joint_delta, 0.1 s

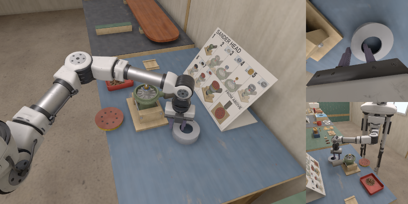R joints -9 99 95 91 81 85 -96, 686 -329 842, 0 0 -100, 25 -97 0, 38. Torso joints 559. Base. Camera 184 -419 1512, 64 26 -73, 40 -92 3

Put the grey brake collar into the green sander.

R499500500500500500500462 B500500500
